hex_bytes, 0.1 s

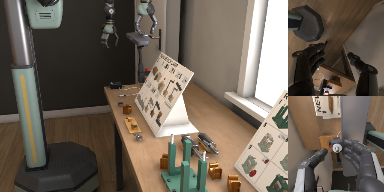R 10 195 1534, 0 100 0, -97 0 -24, 44, tips 0 -31 144, 23 29 146, 0 30 147, -23 29 146. L -236 348 1982, 0 100 1, 72 0 69, 61, tips 0 40 145, 23 -38 146, 0 -38 146, -23 -38 146. Base. Camera 557, 0 35 94, 100 0 0

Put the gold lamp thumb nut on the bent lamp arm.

83C7D07AA83A7CF801A62800800800800800800800800800800800800800800800800800800831800800800800800800800800800800800800800800800
